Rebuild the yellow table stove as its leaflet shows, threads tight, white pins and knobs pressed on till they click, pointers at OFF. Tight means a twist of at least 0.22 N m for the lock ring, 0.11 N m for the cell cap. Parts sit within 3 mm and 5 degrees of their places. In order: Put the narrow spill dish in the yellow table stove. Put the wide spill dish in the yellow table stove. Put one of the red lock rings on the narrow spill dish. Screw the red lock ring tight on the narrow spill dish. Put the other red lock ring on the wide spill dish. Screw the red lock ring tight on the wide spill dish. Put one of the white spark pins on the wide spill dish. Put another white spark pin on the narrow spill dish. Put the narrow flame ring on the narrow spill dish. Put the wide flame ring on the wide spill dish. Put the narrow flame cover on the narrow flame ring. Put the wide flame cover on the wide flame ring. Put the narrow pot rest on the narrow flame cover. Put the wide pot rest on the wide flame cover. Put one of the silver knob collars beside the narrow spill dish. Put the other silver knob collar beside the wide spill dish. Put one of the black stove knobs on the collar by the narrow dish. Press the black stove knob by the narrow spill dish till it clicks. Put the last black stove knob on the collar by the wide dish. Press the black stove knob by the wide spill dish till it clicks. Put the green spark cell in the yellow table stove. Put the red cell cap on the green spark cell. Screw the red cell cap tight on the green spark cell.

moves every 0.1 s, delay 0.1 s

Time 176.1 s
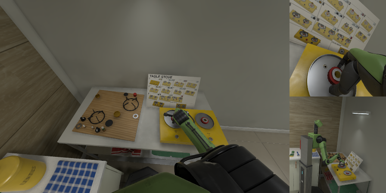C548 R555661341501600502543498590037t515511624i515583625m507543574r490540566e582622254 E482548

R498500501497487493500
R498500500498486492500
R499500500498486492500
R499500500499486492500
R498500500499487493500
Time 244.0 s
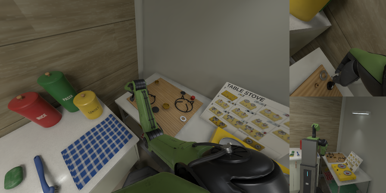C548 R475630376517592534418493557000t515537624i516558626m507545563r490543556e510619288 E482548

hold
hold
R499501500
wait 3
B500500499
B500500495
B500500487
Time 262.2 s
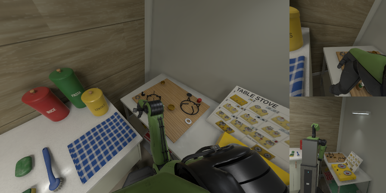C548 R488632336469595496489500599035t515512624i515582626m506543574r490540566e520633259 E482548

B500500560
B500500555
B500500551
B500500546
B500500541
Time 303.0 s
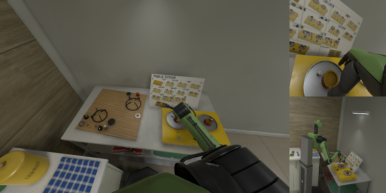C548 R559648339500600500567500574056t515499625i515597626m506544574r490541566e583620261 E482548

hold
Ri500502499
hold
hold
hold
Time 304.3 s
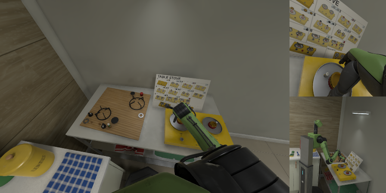C548 R559648339500600500567500574069t515488623i515601625m506544574r490541566e584620260 E482548

B500500571
B500500575
R499499500 B500500576
B500500572
B500500566
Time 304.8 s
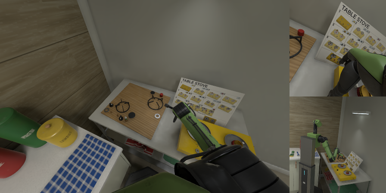C548 R559648339500600500567500574069t515488623i515601625m506544574r490541566e584620259 E482548

R500500500 B500500555
B500500543
R501500499 B500500528
hold
R501500499
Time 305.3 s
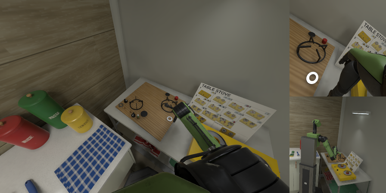C548 R559648339500600500567500574069t515488623i515601625m506544574r490541566e583620261 E482548

hold
hold
hold
hold
hold
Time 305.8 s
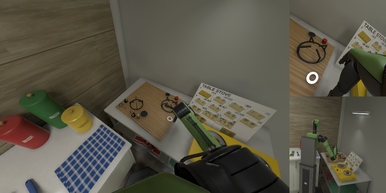C548 R559648339500600500567500574069t515488623i515601625m506544574r490541566e583620261 E482548

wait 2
R499498511t500504501i500499500
R499496523t500515501i500491500
R498494535500499500500t500516499i500490500
R498492542500497500500t500514496
R498491549500496500500t500510490i500491489
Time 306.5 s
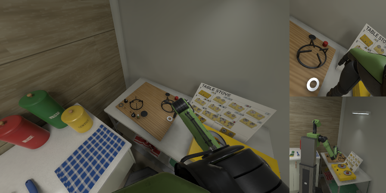C548 R559647347500600500567500574053t516500624i515592626m506544574r490541566e579621268 E482548

R498490553500495500500t500511484i500488483
R498490555501493500500t500510491i500490491
R498489555501492500500t500513498i501488497m500500498r500500498
R498489555501492500500t499501498i500499497m500500501r500499500
R498489555501492500500t500507497i501492496m500500499r500500499
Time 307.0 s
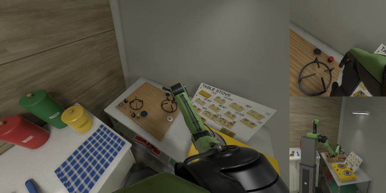C548 R557642374500600499559500581028t516517611i515577614m506544574r490541565e567618288 E482548

R498490554501491500500t501514493i502486493m500500497r500500497
R498490551501491500500t500498501i500502500m500500501r500500501
R498491546501492500500t500493499i499508498m500500502
R499492541501492500500t500487500i499513499m500500502
R500494535501493500500m500500501
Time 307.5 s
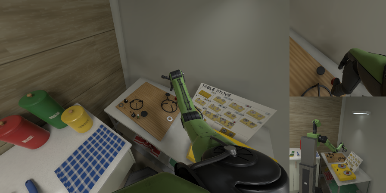C548 R556637401500600499547501588021t516522609i516573609m506544574r490540565e556606308 E482548

R499495530501494500500i500502500
R499496523501495500500
R500496517501496500500
R500498509
R500499503501499500500
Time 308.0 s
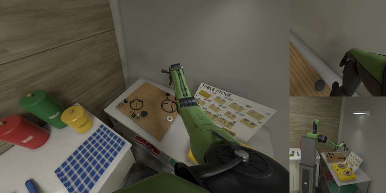C548 R555634415500600499537501593031t516515607i516578608m506544574r490540566e550593319 E482548

hold
hold
R500502499
R500507499e500507500
R500514500e500514500
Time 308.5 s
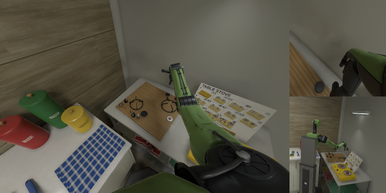C548 R555634416500600500537500593031t516515607i516578608m506544575r490540566e550593319 E482548

R500522500e500520500
R500526500e500522500
R500524500e500521500
R500521500e500520500
R500519500e500520500
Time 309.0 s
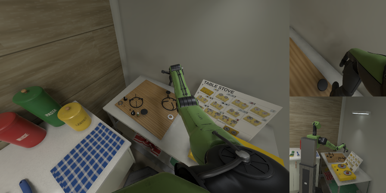C548 R555636416500600500537500593031t516515607i516578608m506544575r490540566e550593319 E482548

R500520500e500521500
R500520500e500522500
R500520500e500522500
R500521500e500521500
R500521500e500521500
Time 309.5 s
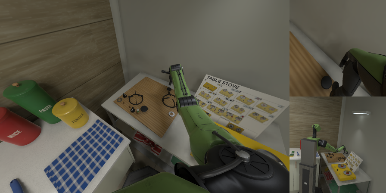C548 R555636416500600500537500593031t516515607i516578608m506544575r490540566e550593319 E482548

R499519500e500521500
R499514500e500520501
R500507500e500512501
hold
hold
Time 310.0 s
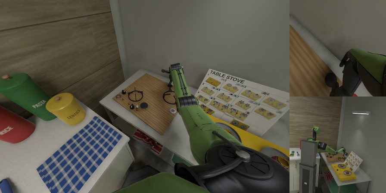C548 R555634416500600500537500593031t516515607i516578608m506544575r490540566e550593319 E482548

hold
hold
R500511500
R501521499
R501525499500499500500
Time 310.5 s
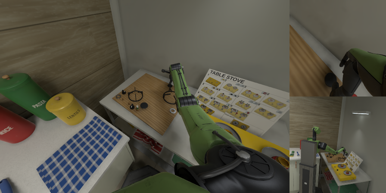C548 R555635416500600500537500593031t516515607i516578608m506544575r490540566e550593319 E482548

R501523500
R500520500500499500500
R500517500500499500500
R500513500500499500500
R500510500500499500500
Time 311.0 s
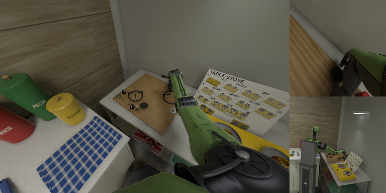C548 R556647416500600500535500594031t516515607i516578608m506544575r490540566e549594319 E482548

hold
hold
hold
Rt500504500i500496500
Rt500505499i500495500
R500502500
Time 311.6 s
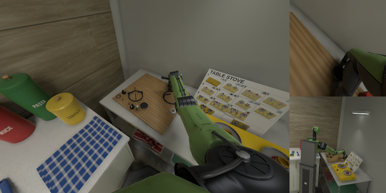C548 R556649416500600500534500594029t516516607i516577608m506544575r490540566e548593319 E482548

Rt500501500i500499500
Rt500501500i500497499m500500499r500500499
Rt501504499i501495498m500500497r500500497
Rt501506499i501494498
Rm500500497r500500497
Rt500506499i501493499m500500497r500500497
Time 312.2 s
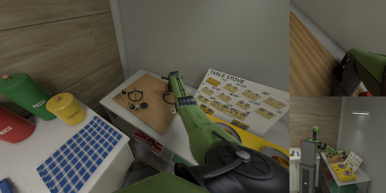C548 R556649416500600500534500594025t516519606i516575607m506544572r490540563e548593319 E482548

Rm500500497
Rm500500497r500500497
hold
Rm500500497r500501497
hold
hold
